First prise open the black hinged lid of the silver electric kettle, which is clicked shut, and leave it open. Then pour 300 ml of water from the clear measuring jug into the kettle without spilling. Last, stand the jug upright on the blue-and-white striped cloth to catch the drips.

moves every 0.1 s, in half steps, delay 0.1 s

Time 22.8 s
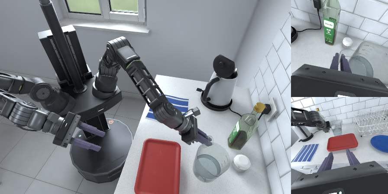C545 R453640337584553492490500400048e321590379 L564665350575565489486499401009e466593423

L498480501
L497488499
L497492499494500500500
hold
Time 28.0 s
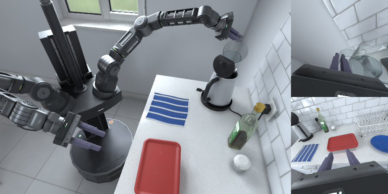C545 R454640337584553492490500400048e321590378 L626614480586551507467564431009e490603502

L492488496507500496500
L493488498504500499500
L493490498502500499500
L496494499
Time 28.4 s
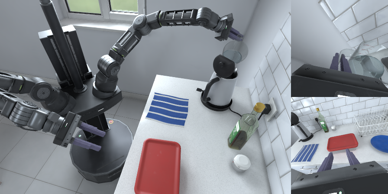C545 R454640337584553492490500400048e321590378 L625612479587548510469569435009e489601502

hold
hold
hold
hold
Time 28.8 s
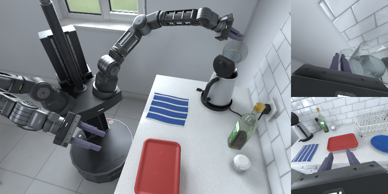C545 R454640337584553492490500400048e321590378 L625612478587548510469570435009e489601502

hold
L493494498
L491494499
hold
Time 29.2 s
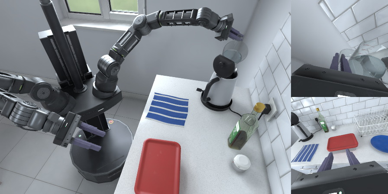C545 R454640337584553492490500400048e321590378 L625612478587548510469570435009e489601502

hold
hold
hold
hold
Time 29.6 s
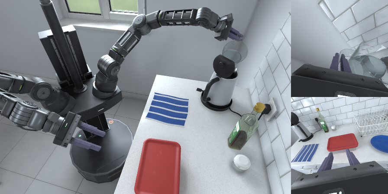C545 R454640337584553492490500400048e321590378 L625612478587548510469570435009e489601502

hold
hold
hold
hold
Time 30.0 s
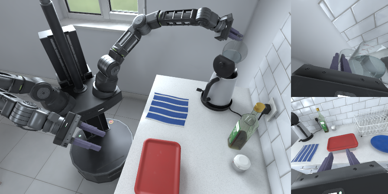C545 R454640337584553492490500400048e321590378 L625612478587548510469570435009e489601502

hold
hold
hold
hold
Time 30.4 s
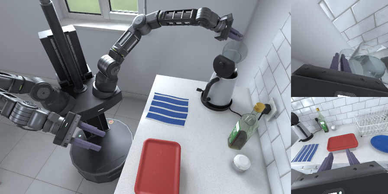C545 R454640337584553492490500400048e321590378 L625612478587548510469570435009e489601502

L496492499502500499500
L495490497503500497500
L492486494505500496500
L491482492509500495500
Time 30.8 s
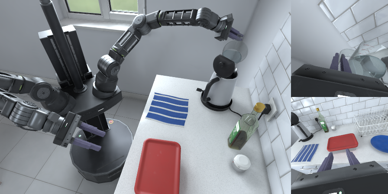C545 R454640337584553492490500400048e321590378 L625611478588547511470571437009e489600502

L490480488513500494500
L490478486515500493500
L490476486515502493500
L490480486515502493500
